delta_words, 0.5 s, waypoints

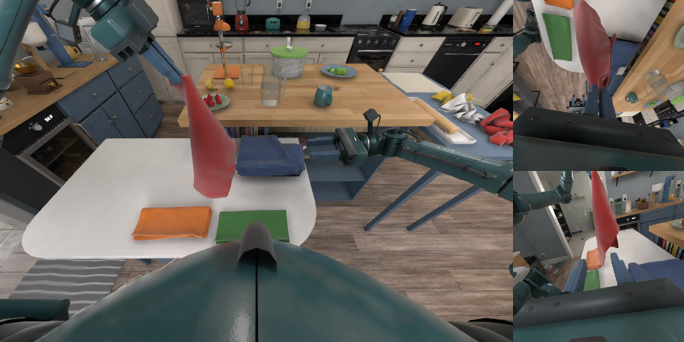R 158 320 363, -99 10 0, 0 -1 100, 44. L -170 138 385, 42 88 22, 0 -23 97, 4. Base. Head 0 49. Camera 1401, 0 75 66, 100 0 0

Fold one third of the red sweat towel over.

L right 0 tipaway 0 close 4 B500500500
